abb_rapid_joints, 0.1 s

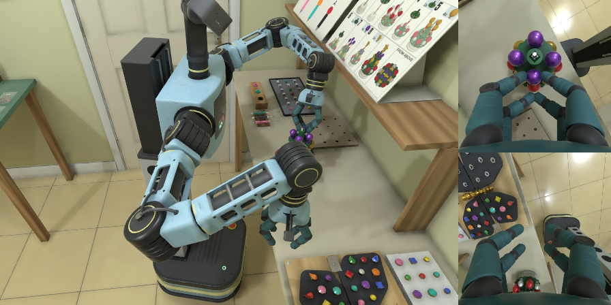R joints 139 96 -112 118 -81 115 26, 337 -422 1005, 0 0 -100, -100 1 0, 32, tips 19 -24 131, 19 24 131, -19 23 131, -19 -24 131. L joints 110 43 -99 111 -60 72 -131, 403 52 975, -10 -37 -93, -96 27 0, 18, tips 19 16 131, 19 -18 131, -19 -5 127, -19 5 127. Torso joints 614. Base. Camera 278 -834 1601, -12 75 -65, 99 16 0
T_ROB_R: MoveAbsJ [138.6,96.1,-112.3,118.4,-81.3,115.3,26.1], vmax, fine, tool0;
T_ROB_R: g_MoveTo 31.9;
T_ROB_R: Set_thumb [18.6,-24.0,130.9];
T_ROB_R: Set_index [18.6,24.1,130.9];
T_ROB_R: Set_middle [-18.6,23.5,130.8];
T_ROB_R: Set_ring [-18.6,-23.6,130.9];
T_ROB_L: MoveAbsJ [110.5,42.9,-99.1,110.9,-60.0,72.1,-131.5], vmax, fine, tool0;
T_ROB_L: g_MoveTo 17.6;
T_ROB_L: Set_thumb [19.0,15.6,130.9];
T_ROB_L: Set_index [18.6,-18.2,131.1];
T_ROB_L: Set_middle [-18.6,-5.0,127.1];
T_ROB_L: Set_ring [-18.6,4.9,127.0];
Set_torso [614.2];
Set_base [0.0,0.0,0.0];

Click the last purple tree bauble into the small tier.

T_ROB_R: MoveAbsJ [138.6,96.0,-112.3,118.3,-81.3,115.3,26.1], vmax, fine, tool0;
T_ROB_R: g_MoveTo 31.5;
T_ROB_R: Set_thumb [18.2,-23.3,131.0];
T_ROB_R: Set_index [18.6,24.0,130.9];
T_ROB_R: Set_middle [-18.6,23.4,130.8];
T_ROB_R: Set_ring [-18.6,-23.2,130.9];
T_ROB_L: MoveAbsJ [109.9,43.0,-99.7,111.5,-60.8,71.4,-131.2], vmax, fine, tool0;
T_ROB_L: g_MoveTo 2.6;
T_ROB_L: Set_thumb [18.9,-10.0,117.9];
T_ROB_L: Set_index [18.6,22.8,104.1];
T_ROB_L: Set_middle [-18.6,20.0,109.1];
T_ROB_L: Set_ring [-18.6,-20.1,109.0];
Set_base [0.1,-0.1,0.0];
